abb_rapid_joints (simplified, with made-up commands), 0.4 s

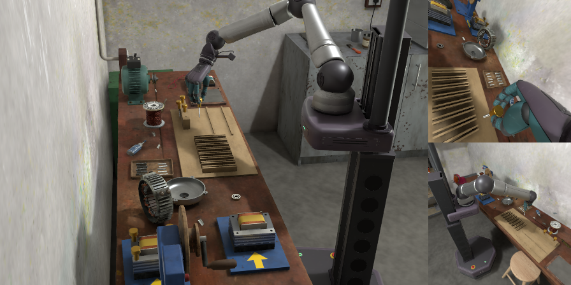R joints 72 60 56 84 -12 52 -82, 527 -220 207, 0 0 -100, 58 81 0, 18, tips 15 29 124, 24 62 125, 6 63 125, -10 42 58, -22 42 52. Torso joints 736. Base. Camera 387 1650 994, 4 -89 -46, -100 -5 2
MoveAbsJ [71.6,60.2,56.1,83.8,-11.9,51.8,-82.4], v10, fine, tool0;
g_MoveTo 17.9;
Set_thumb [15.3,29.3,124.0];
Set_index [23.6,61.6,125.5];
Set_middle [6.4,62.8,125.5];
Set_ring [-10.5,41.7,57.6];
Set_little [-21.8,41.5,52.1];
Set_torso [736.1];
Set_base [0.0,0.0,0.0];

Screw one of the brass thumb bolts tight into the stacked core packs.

MoveAbsJ [70.2,57.2,61.8,98.9,-14.1,52.3,-88.6], v300, fine, tool0;
g_MoveTo 3.0;
Set_thumb [16.0,36.1,122.3];
Set_index [23.0,58.0,124.5];
Set_middle [6.2,59.9,124.0];
Set_ring [-10.6,41.9,57.5];
Set_little [-21.1,40.7,52.7];
Set_base [0.1,-0.1,0.0];
